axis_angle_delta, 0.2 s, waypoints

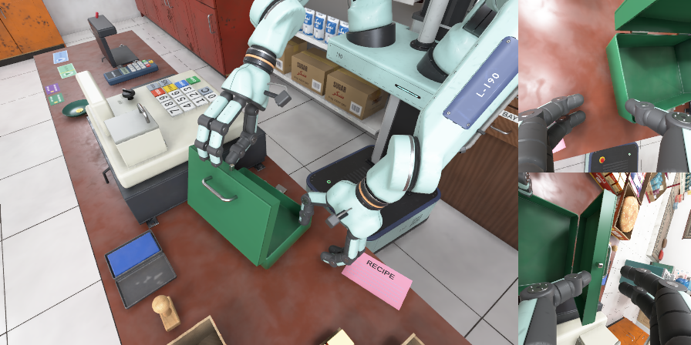R 825 199 240, 65 29 -71, 64 29 71, 47, tips 0 -34 175, 15 35 177, -15 35 177. L 693 356 49, 30 -30 -90, 12 -93 35, 66, tips 0 45 172, 15 -43 174, -15 -44 173. Camera 957 610 625, -31 -62 -72, -86 50 -5

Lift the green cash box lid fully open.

right position: 0.6 -0.4 -1.7; rotation: 0.39 -0.92 0.03 0.5; gripper: 2.7; thumb: 0.0 0.5 -0.1; index: 0.0 -0.4 0.0; middle: 0.0 -0.4 0.0
left position: 0.0 0.0 -0.4; rotation: 0.92 0.38 -0.14 0.6; gripper: 6.4; thumb: 0.0 -0.2 0.0; index: 0.0 0.0 0.0; middle: 0.0 0.0 0.0
